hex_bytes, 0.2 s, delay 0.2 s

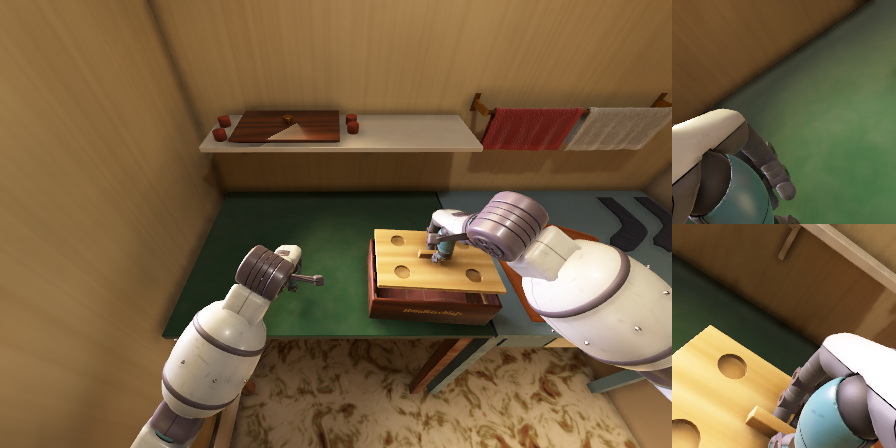R 248 508 396, 1 100 2, 6 -2 100, 8, tips 22 46 152, 30 74 154, 6 75 154. L -118 632 393, -1 100 1, 5 1 -100, 17, tips 21 -39 153, 30 -76 154, 6 -77 154. Base. Head 0 46. Camera 682, 0 72 70, 100 0 0

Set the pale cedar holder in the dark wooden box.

8067F883B800800800FFF800800800800800800800800800800800800800800800DB1800800800800800800800800800800800800800800
